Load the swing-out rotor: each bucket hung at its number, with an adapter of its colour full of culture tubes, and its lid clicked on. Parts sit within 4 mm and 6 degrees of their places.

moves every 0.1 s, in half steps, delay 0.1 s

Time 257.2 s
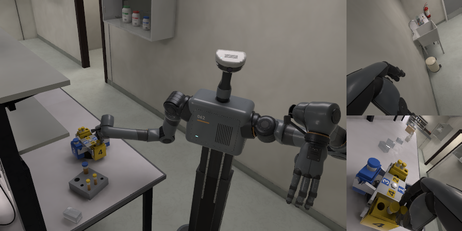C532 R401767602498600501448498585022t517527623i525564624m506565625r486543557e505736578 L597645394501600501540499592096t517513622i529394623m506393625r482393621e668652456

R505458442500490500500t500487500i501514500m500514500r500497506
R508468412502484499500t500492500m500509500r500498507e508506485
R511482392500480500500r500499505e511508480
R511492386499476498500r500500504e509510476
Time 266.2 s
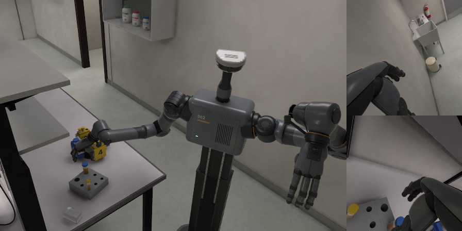C532 R392760537498600501403499477071t516503623i528591624m506591625r487541566e493730585 L598645394500600501540499592096t517513622i529394623m506393625r482393621e668652456

R496504373498438501500
R494508374499438498500
R495516376499438498500
R495526376498442501500
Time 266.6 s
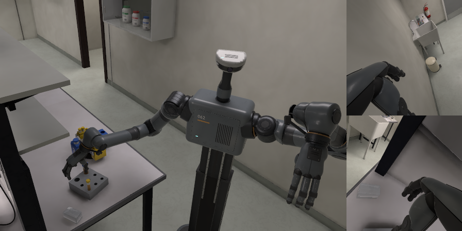C532 R391762510499600501424500435072t516503623i528591624m506591625r487541566e479727579 L598645394500600501540499592096t517513622i529394623m506393625r482393621e668652456

R495542382498446501500
R496556392500452500500
R497574415500460500500
R499582442498468501500
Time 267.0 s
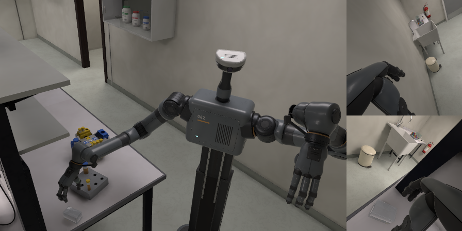C532 R390777485499600501455500411072t516503623i528591624m506591625r487541566e468724566 L598646394500600501540499592096t517513622i529394623m506393625r482393621e668652456

R499570469498478501500
R499548490498488501500
R500524500498494501500
hold
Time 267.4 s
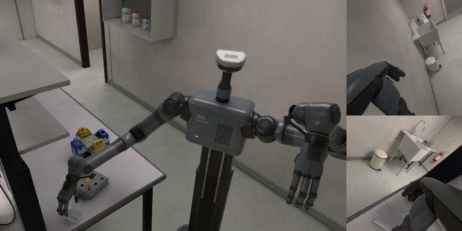C532 R390786482499600500463500407072t516503623i528591624m506591625r487541566e466724560 L597645394500600501540499592096t517513622i529394623m506393625r482393621e668652456

R500500500
hold
hold
hold
